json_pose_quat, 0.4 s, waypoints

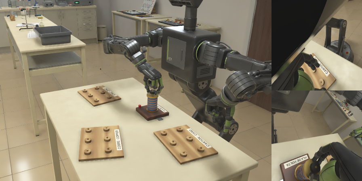R 303 114 119, 0 0 -100, -60 80 0, 26, tips 16 26 124, 24 67 125, 6 67 125, -10 41 66, -21 39 59. L 266 517 136, 0 0 -100, 35 94 0, 55, tips 15 -12 124, 24 -81 125, 7 -82 126, -9 -40 66, -21 -39 59. Base. Camera 907 1089 605, -43 -81 -39, -89 46 0
{"right": {"position": [0.303, 0.114, 0.119], "rotation": [0.002, -0.317, 0.949, -0.001], "gripper": 0.026, "thumb": [0.016, 0.026, 0.124], "index": [0.024, 0.067, 0.125], "middle": [0.006, 0.067, 0.125], "ring": [-0.010, 0.041, 0.066], "little": [-0.021, 0.039, 0.059]}, "left": {"position": [0.266, 0.517, 0.136], "rotation": [0.000, 0.177, 0.984, -0.001], "gripper": 0.055, "thumb": [0.015, -0.012, 0.124], "index": [0.024, -0.081, 0.125], "middle": [0.007, -0.082, 0.126], "ring": [-0.009, -0.040, 0.066], "little": [-0.021, -0.039, 0.059]}, "base": [0.000, 0.000, 0.000]}

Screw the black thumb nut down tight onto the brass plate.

{"right": {"position": [0.302, 0.114, 0.119], "rotation": [0.002, -0.442, 0.897, 0.001], "gripper": 0.010, "thumb": [0.016, 0.032, 0.123], "index": [0.023, 0.063, 0.125], "middle": [0.006, 0.063, 0.124], "ring": [-0.010, 0.041, 0.065]}, "left": {"position": [0.266, 0.518, 0.136], "thumb": [0.015, -0.011, 0.124], "middle": [0.007, -0.083, 0.126], "ring": [-0.009, -0.040, 0.065], "little": [-0.022, -0.039, 0.060]}}
